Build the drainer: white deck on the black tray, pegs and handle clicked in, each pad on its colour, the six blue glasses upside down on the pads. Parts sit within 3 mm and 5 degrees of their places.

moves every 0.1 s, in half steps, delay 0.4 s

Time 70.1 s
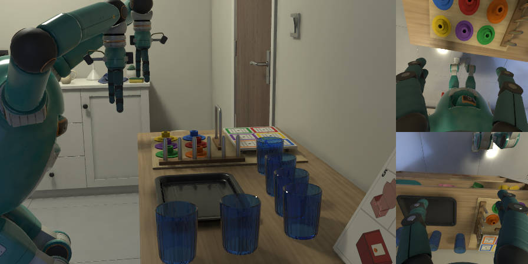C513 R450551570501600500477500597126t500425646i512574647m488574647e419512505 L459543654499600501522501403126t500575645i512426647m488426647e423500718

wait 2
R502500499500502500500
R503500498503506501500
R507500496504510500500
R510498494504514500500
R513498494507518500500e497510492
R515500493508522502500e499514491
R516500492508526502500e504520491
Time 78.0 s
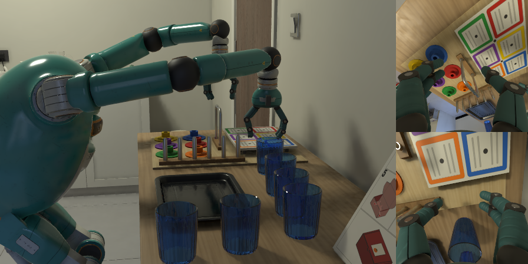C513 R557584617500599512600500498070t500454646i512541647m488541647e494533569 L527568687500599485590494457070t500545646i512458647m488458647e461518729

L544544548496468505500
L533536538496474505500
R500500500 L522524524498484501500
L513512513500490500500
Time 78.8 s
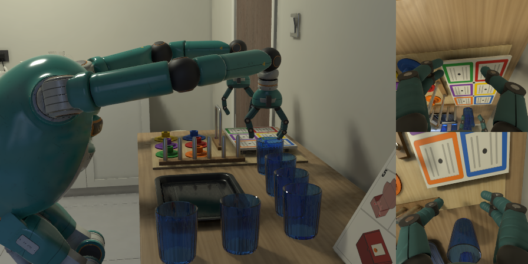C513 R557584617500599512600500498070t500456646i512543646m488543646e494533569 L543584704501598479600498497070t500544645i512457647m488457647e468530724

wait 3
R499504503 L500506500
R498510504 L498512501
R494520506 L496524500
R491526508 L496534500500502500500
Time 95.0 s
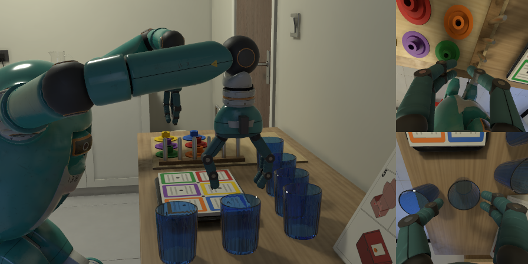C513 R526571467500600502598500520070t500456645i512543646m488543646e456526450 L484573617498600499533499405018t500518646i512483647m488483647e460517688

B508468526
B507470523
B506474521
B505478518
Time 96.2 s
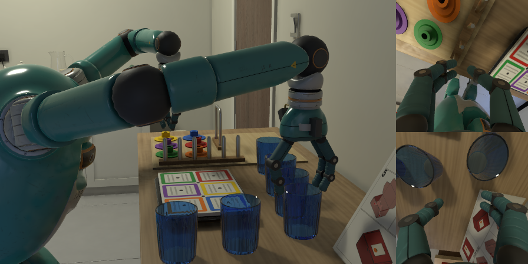C513 R552572461499600502593500538070t500456645i512543646m488543646e484526432 L482573601498600499550500413018t500518646i512483647m488483647e446517667

L495506503500498500500
L491512508502498499500
L486516511502496499500
L485518510501496497500
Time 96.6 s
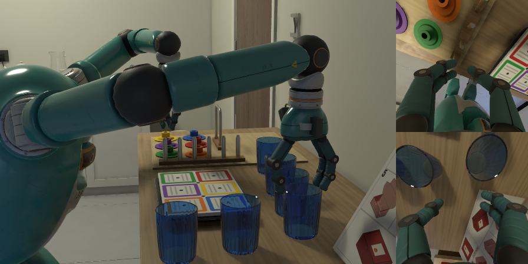C513 R552571462499600502593500538070t500456645i512543646m488543646e484526432 L482573601498600499550500413018t500518646i512483647m488483647e446517667

L490514506
L496508505502498499500
hold
L498502501
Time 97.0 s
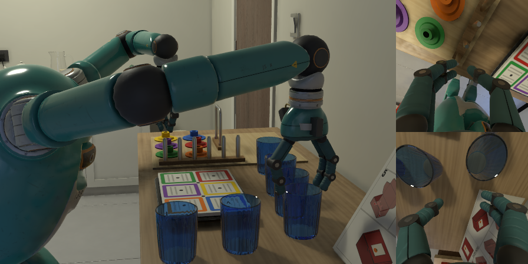C513 R552571462499600502593500538070t500456645i512543646m488543646e484526432 L480576603499600499552500414018t500518646i512483647m488483647e444518668

hold
hold
hold
L500504500
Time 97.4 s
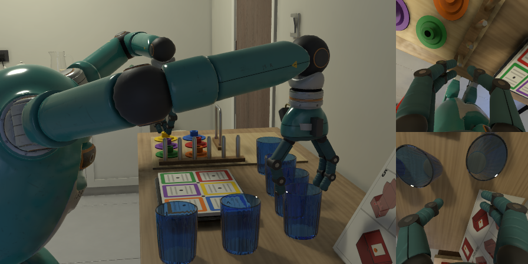C513 R552571462499600502593500538070t500456645i512543646m488543646e484526432 L479578604500600500553500415018t500518646i512483647m488483647e443518669

L499512498
L497524499
L497534499t500496500i500504500m500505500
L498536501t500495500i500505500m500506500
L500534500t500495500i500505500m500506500
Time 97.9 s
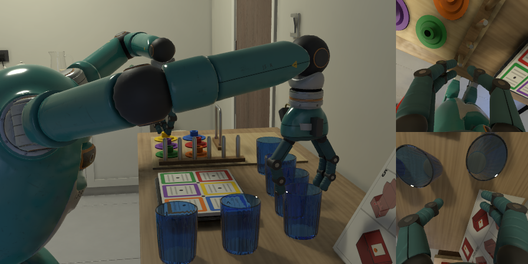C513 R552571462499600502593500538070t500456645i512543646m488543646e484526432 L479579604500600500553500415018t500518646i512483647m488483647e443519670

L500524500t500495500i500505500m500506500
L500514500t500495500i500505500m500506500
L500506500t500495500i500505500m500506500
Lt500498499i500502499m500502499
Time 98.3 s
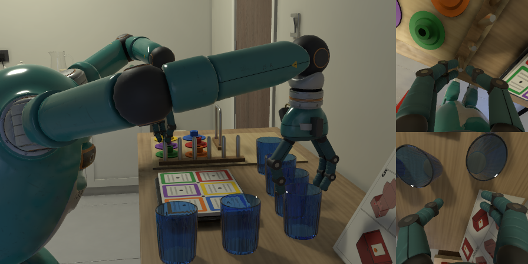C513 R552571462499600502593500538070t500456645i512543646m488543646e484526432 L478586604500600500553500415010t500514646i512487647m488488647e444521670

Lt500495497i500504498m500504498
Lt500492496i500506497m500506497
L500498500t500491496m500506497
L500492500i500507497m500507497
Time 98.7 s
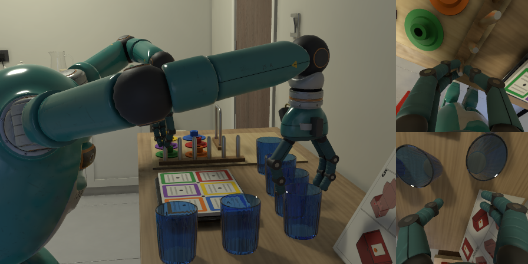C513 R552571462499600502593500538070t500456645i512543646m488543646e484526432 L478588604500600500553500415004t500511646i512490647m488491648e444522670

L502482496500502500500
L504474488
L513470468500504500500
L522470448500506500500e551476461
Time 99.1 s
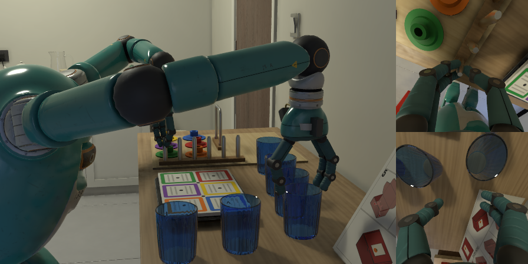C513 R552571462499600502593500538070t500456645i512543646m488543646e484526432 L478587604500600500553500415002t500510645i512490646m488492647e444522670

L531474426500510500500e571472441
L540478409502512499500e585474425
L543484400503512501500e589480413
L544486397501512502500e581482407
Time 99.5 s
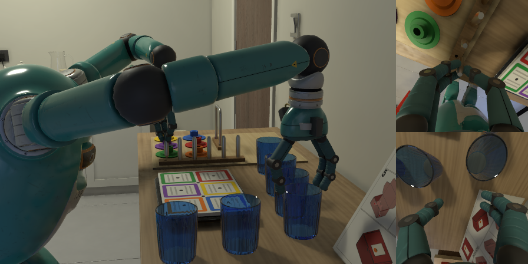C513 R552571462499600502593500538070t500456645i512543646m488543646e484526432 L481582597500600500550500413002t500510645i512490646m488492647e450518666

L544490397500514500500
L545492396500514500500
L545496396500514500500
L545498396500514500500
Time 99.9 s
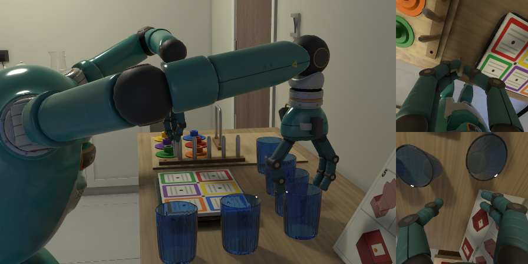C513 R552571462499600502593500538070t500456645i512543646m488543646e484526432 L490578577499600502542502409002t500510645i512490646m488492647e469514647

L544500397500514500500e537502394
L544504397500512500500
L544506397501512497500
L544510397502514499500
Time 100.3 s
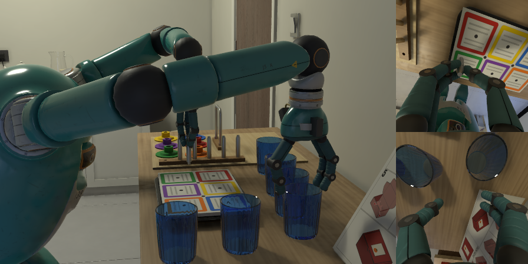C513 R552571462499600502593500538070t500456645i512543646m488543646e484526432 L500577554499600503532503405002t500510645i512490646m488492647e481514625

L544512397500514500500
L545516398500512500500
L541516408500512500500
L535516421500510500500
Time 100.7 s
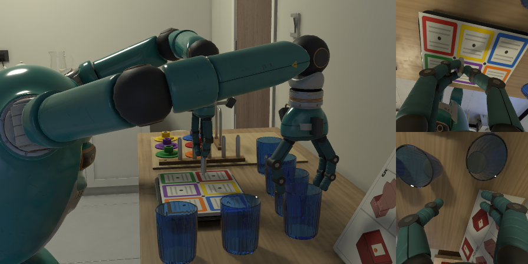C513 R552571462499600502593500538070t500456645i512543646m488543646e484526432 L509578532499600504523504403002t500510645i512490646m488492647e487517601

L526512444499506498500
L516508466501504497500
L509502485
L504500495
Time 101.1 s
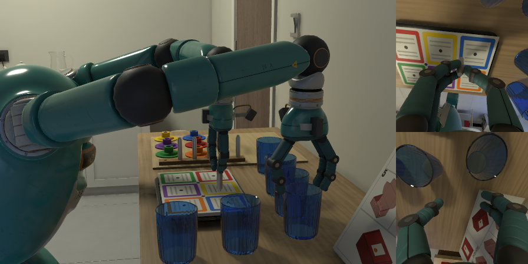C513 R552571462499600502593500538070t500456645i512543646m488543646e484526432 L518581512498600505514505401002t500510645i512490646m488492647e486524577

hold
hold
hold
hold
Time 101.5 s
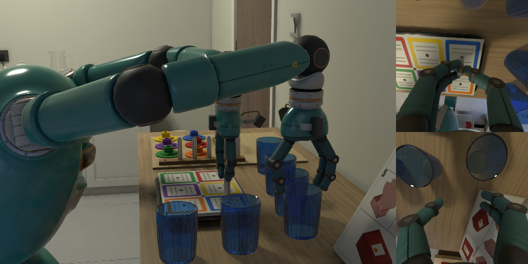C513 R552571462499600502593500538070t500456645i512543646m488543646e484526432 L520582507499600506512506401002t500510645i512490646m488492647e484526570

hold
L500500500497500499500
L498502501
L498504501497500499500
L498508501497500499500
L498510501497500499500
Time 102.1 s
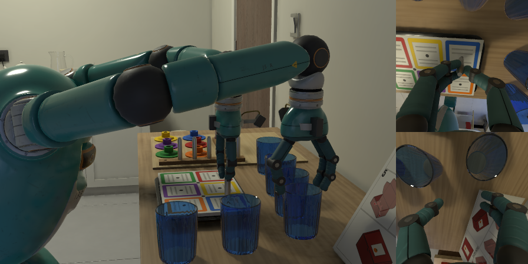C513 R552571462499600502593500538070t500456645i512543646m488543646e484526432 L520582507500600505512505401002t500510645i512490646m488492647e484526570

L500512500
L500510500
L500510500
hold
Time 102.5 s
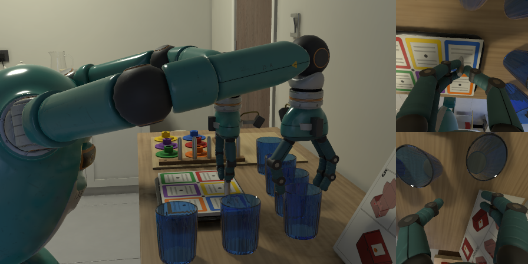C513 R552571462499600502593500538070t500456645i512543646m488543646e484526432 L520584508500600503512503401002t500510645i512490646m488492647e485526573

L500508500
hold
hold
hold
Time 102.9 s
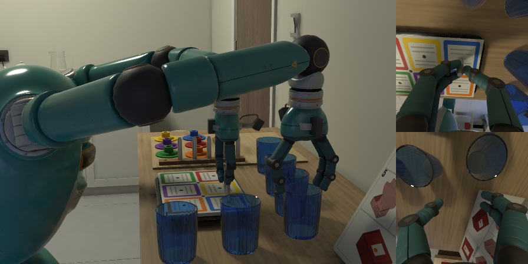C513 R552571462499600502593500538070t500456645i512543646m488543646e484526432 L520585508500600502512502401001t500510645i512491646m488492646e485526573

L500512500t500491496i500507497m500507497
L500518500t500490496m500508497
L500524500
L497526499
L497524499
L500520500i500507498
hold
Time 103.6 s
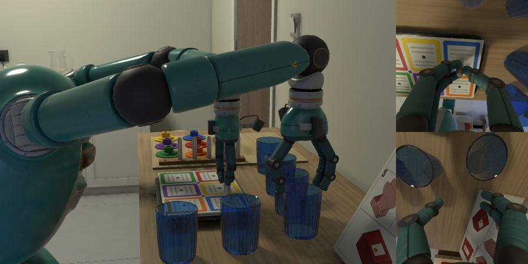C513 R552571462499600502593500538070t500456645i512543646m488543646e484526432 L520586508501600502512502401000t500509644i512491645m488494646e485527573

L500518500
hold
hold
hold
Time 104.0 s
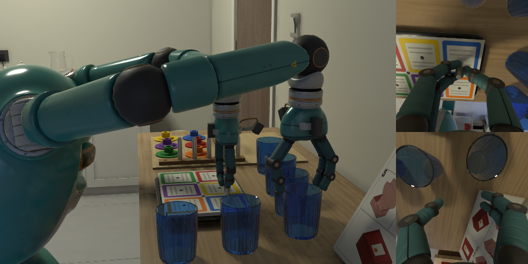C513 R552571462499600502593500538070t500456645i512543646m488543646e484526432 L520587507501600502512502401000t500509644i512491645m488496645e485527573

L494516499
L492516498
L499516498
L507518500
hold
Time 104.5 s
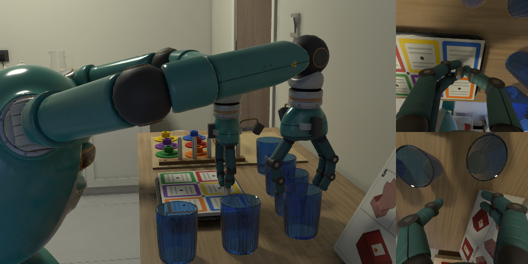C513 R552571462499600502593500538070t500456645i512543646m488543646e484526432 L520587507501600502512502401000t500509644i512491645m488496645e485528573

L500518500
L492518498
L490518499
L500516500
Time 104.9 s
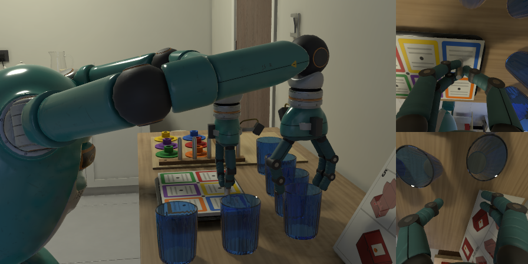C513 R552571462499600502593500538070t500456645i512543646m488543646e484526432 L520587507501600502512502401000t500508644i512491645m488497644e485528573

L507518500
hold
L498518501
L491518501
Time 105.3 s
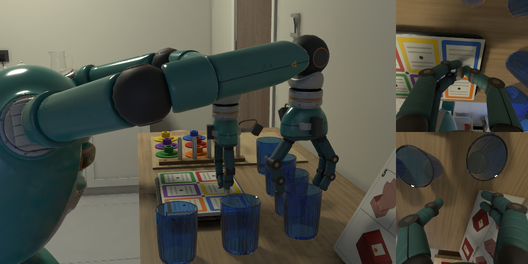C513 R552571462499600502593500538070t500456645i512543646m488543646e484526432 L520588507501600502513502401000t500508644i512491645m488497644e486528573

L490518499
L500516500
L507512500
L504514500
